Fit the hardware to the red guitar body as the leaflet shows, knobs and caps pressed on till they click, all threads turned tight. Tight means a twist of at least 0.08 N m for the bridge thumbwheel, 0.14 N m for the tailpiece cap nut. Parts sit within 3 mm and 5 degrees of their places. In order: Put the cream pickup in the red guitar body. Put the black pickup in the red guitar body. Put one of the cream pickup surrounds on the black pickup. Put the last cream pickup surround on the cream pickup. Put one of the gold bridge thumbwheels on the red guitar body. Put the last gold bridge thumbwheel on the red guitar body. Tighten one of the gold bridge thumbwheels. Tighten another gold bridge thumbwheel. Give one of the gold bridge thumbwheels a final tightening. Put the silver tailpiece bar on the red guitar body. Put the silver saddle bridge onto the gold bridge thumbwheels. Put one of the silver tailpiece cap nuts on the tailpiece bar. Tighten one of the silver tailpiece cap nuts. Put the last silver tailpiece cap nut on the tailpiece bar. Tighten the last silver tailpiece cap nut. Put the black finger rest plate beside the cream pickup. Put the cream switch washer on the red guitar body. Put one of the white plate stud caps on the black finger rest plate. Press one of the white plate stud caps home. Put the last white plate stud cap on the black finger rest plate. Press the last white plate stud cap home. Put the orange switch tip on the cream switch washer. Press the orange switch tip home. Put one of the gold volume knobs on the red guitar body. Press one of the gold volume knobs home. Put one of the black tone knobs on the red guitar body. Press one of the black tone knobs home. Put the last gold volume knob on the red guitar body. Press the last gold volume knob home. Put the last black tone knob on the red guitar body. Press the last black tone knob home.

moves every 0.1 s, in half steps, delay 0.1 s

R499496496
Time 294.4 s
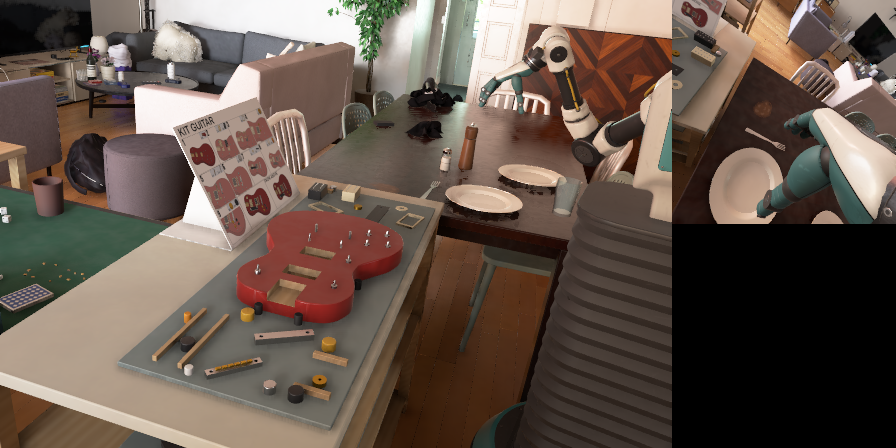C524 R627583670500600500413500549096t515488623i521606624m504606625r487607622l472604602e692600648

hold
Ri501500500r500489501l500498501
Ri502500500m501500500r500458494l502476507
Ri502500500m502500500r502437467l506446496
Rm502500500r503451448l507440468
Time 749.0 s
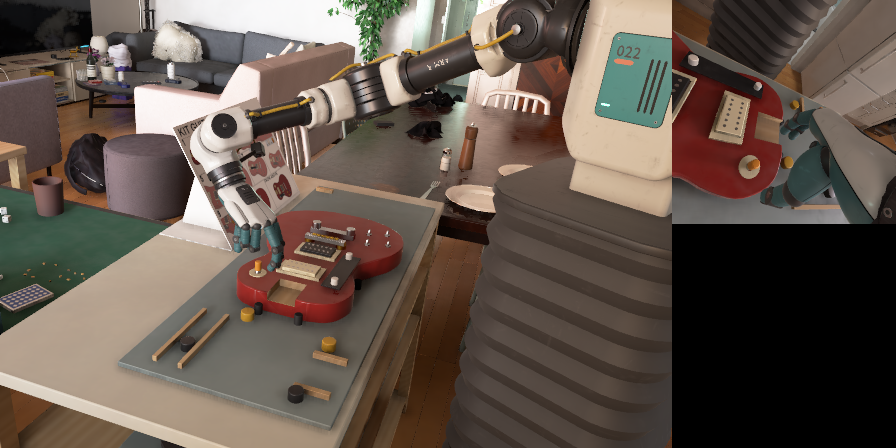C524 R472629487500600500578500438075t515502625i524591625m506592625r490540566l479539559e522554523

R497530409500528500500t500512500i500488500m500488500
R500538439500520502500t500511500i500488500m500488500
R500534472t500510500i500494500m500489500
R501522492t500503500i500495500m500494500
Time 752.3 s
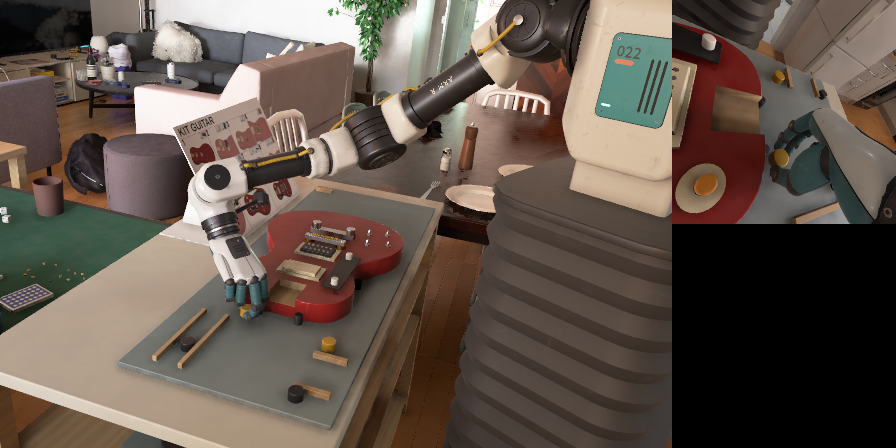C524 R471647472500600500567500426017t515530624i524563625m506561625r490540562l479539555e524572505

R506426517500494500500m500495498r500500497l500500498
R510420541500486500500
R513428561500480500500r500501498l500501498
R514448573500476498500
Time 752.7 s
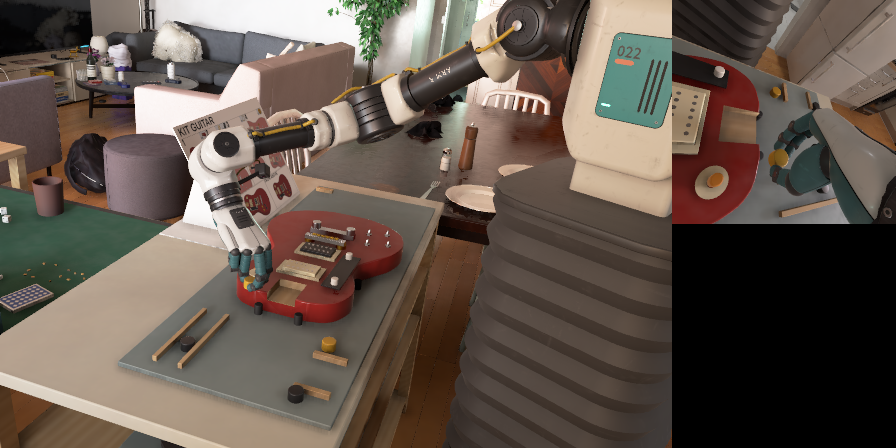C524 R472633477499600500572501430017t515530624i524562625m506561625r490540559l479539553e523563516

R515470567500478498500
R511486553500482498500t500512497r499501499l500501499
R508492531500490500500
R504496514500496500500
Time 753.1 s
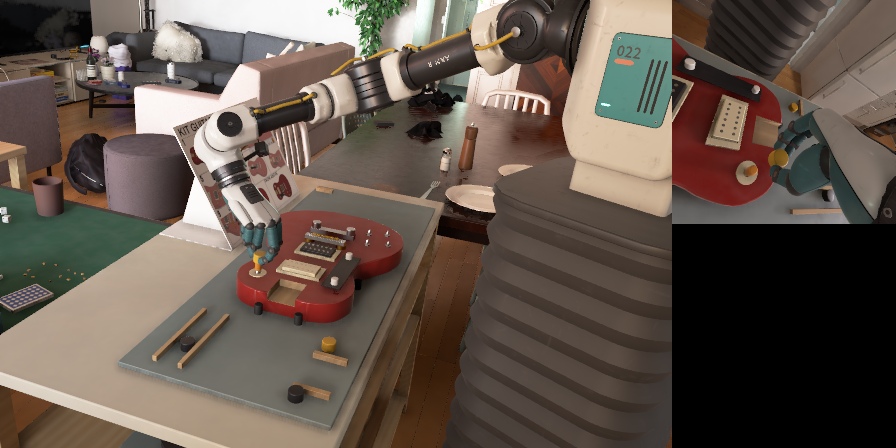C524 R474628489500600500581500441017t515530624i524562625m506561625r490541557l478541551e522552525

Rr500501499
hold
hold
B500501497
B501503488
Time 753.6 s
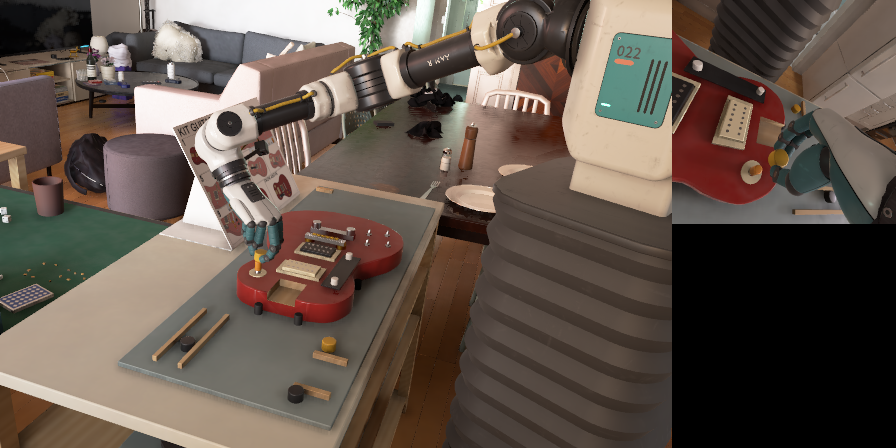C524 R475628490500600500581500441017t515530624i524562625m506561625r490542556l478541551e522551526

R504496497 B502506474
B503509460
B505512449
B506514439
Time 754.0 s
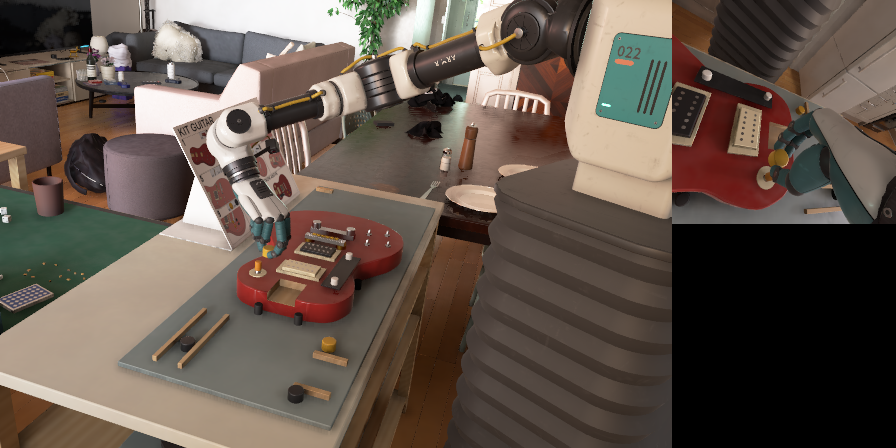C524 R479628497500600500577500436017t515530624i524562625m506561625r490542556l478541551e529551530

B506516431
B506517427
B507517424
B507517425
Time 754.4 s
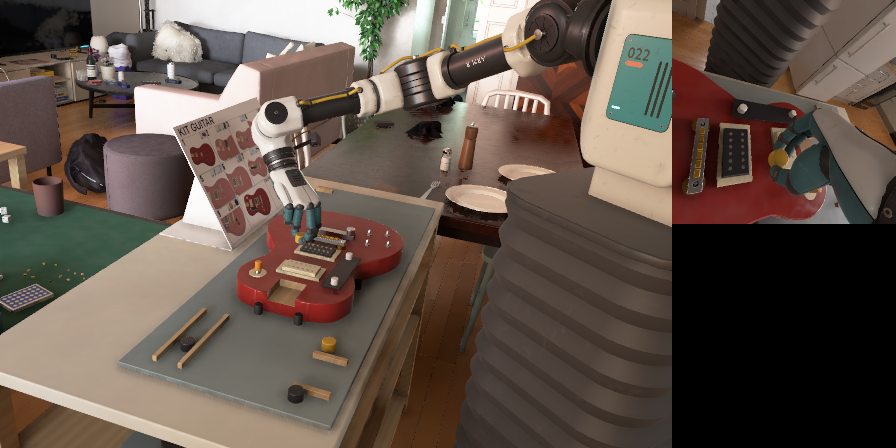C524 R495628516500600500562500422017t515530624i524562625m506561625r490542556l478541551e550551538

B507517428
B506515434
B505513442
B504511453
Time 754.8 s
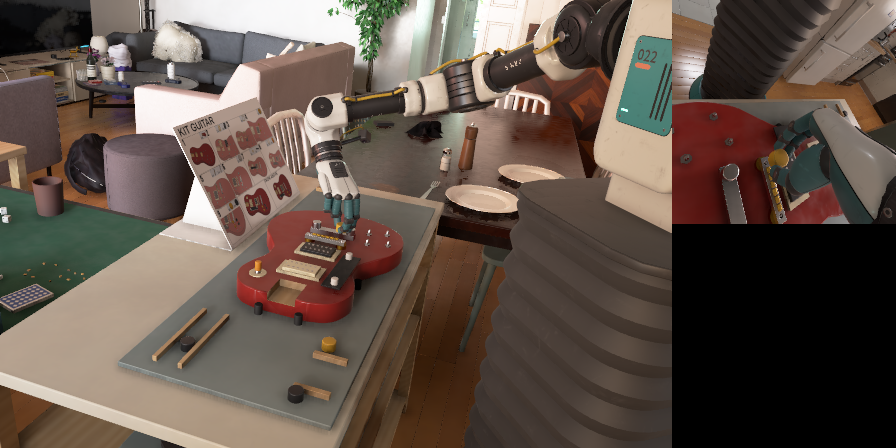C524 R515628533500600500544500410017t515530624i524562625m506561625r490542556l478541551e574551542

B503509465
B502505478
hold
hold
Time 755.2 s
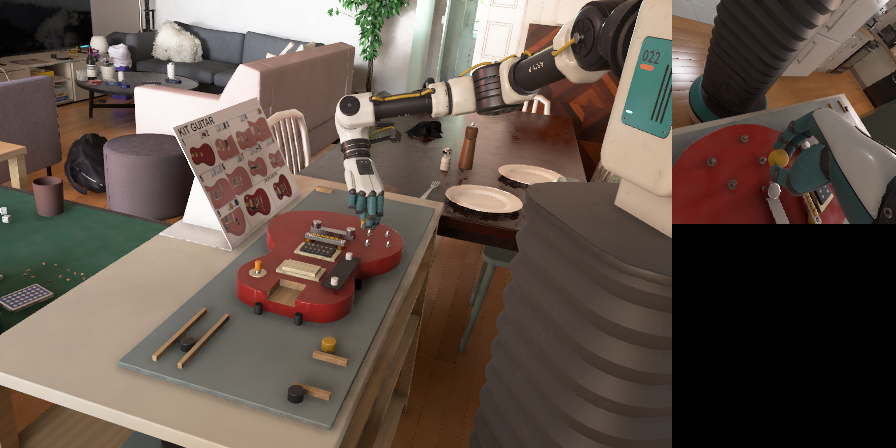C524 R527628539500600500534500406017t515530624i524562625m506561625r490542556l478541551e586551542

hold
hold
hold
R503504494
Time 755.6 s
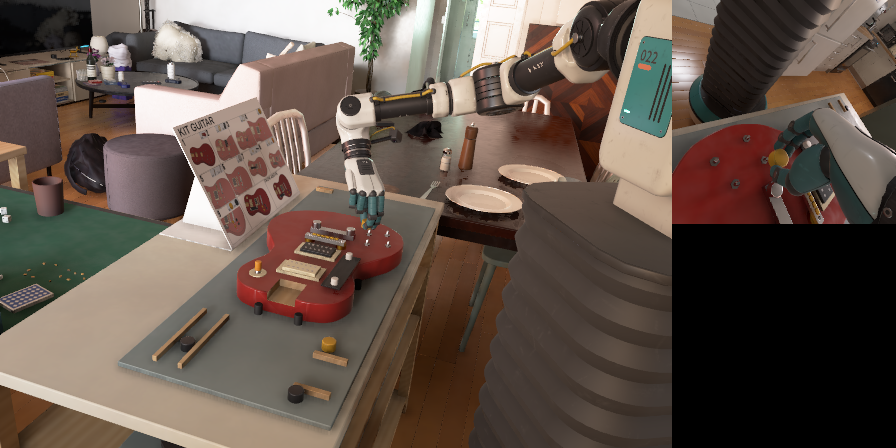C524 R527628540500600500534500406017t515530624i524562625m506561625r490542556l478541551e587551542

R505512493
R505518493
R505518493
R503512494
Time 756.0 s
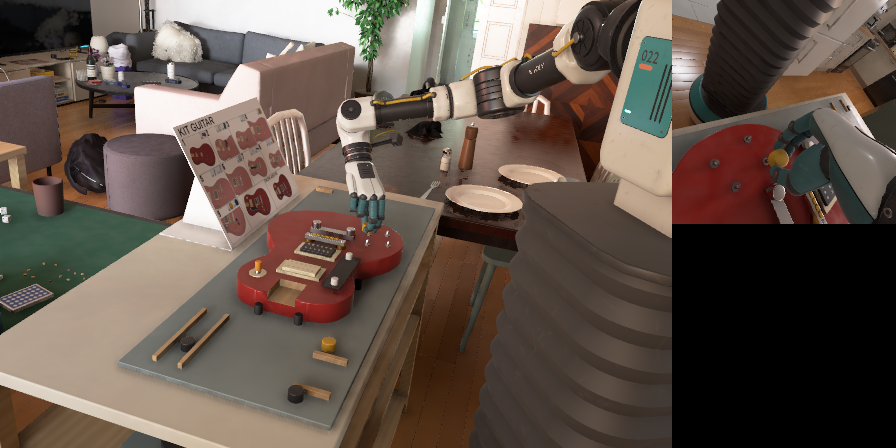C524 R528631539500600500534500406017t515530624i524562625m506561625r490542556l478541551e587553541

hold
hold
hold
R504496497502500500500
R504498497
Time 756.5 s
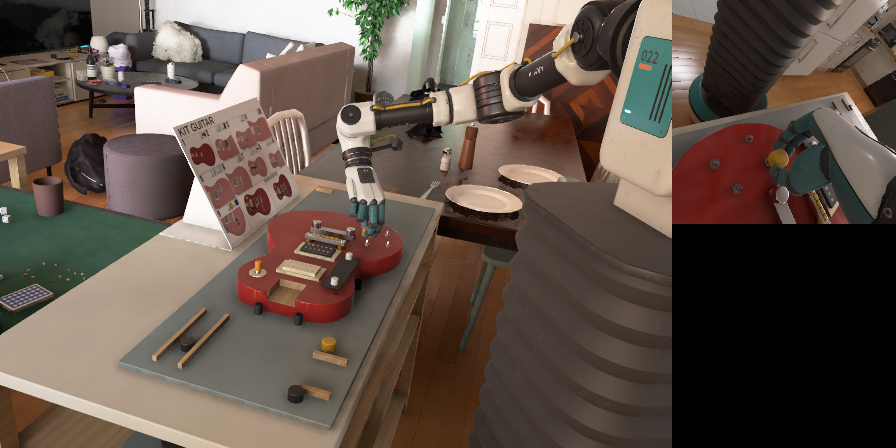C524 R528633538500600500534500406017t515530624i524562625m506561625r490542556l478541551e587555541

R504502497
R502506498
R502510498
R500512498
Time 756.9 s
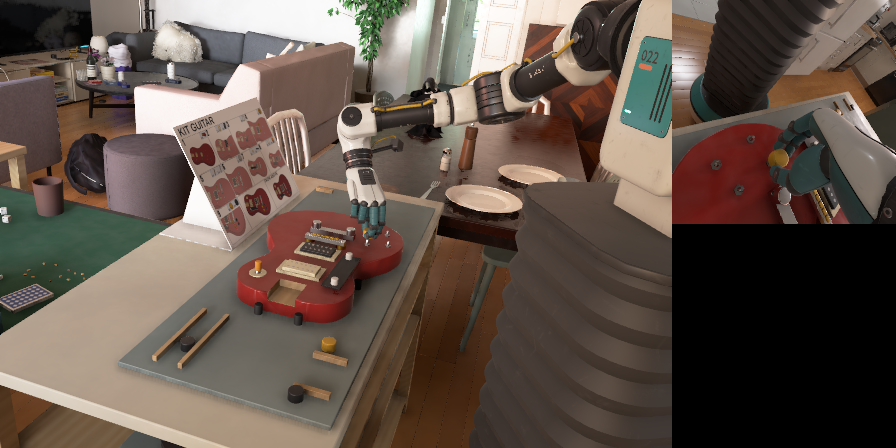C524 R528634538500600500534500406017t515530624i524562625m506561625r490542556l478541551e587555540

R502512498t501512497m500496499r500501499
R501510496
R502506498
hold
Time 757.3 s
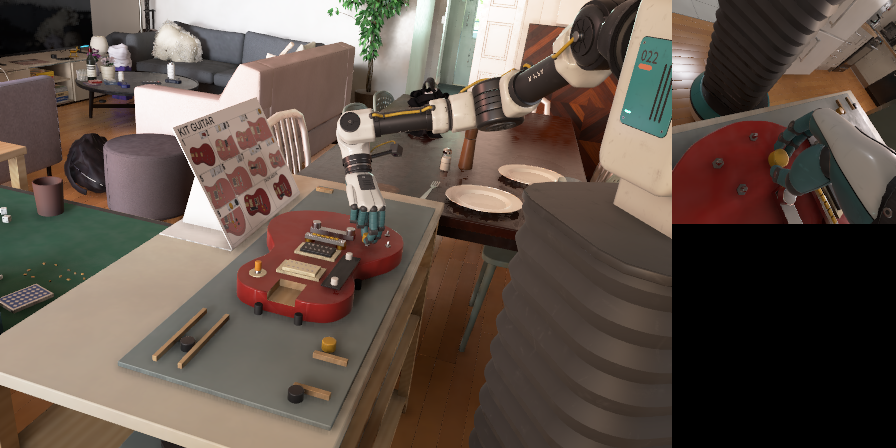C524 R528636538500600501534500406017t515530624i524562625m506561625r490543556l478541551e587558539

hold
hold
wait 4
Rt501506499i500497499m500498499
R504496497500498500500t500501500i500500501m500499500
